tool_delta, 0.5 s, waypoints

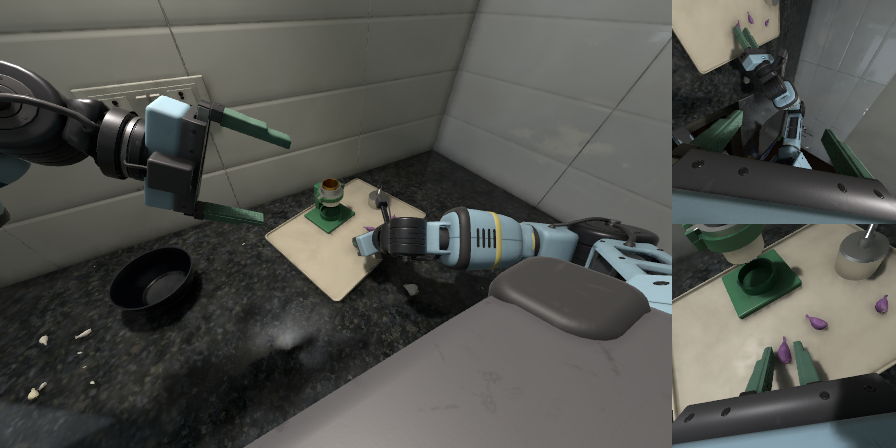R 72 487 422, -31 74 60, 89 1 45, 27. L -92 175 251, 87 46 20, 43 -89 18, 110. Base. Head -27 45. Camera 514, 0 71 71, 100 0 0

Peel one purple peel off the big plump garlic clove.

R498499509500500500497 L500500500500500500500 B500500500
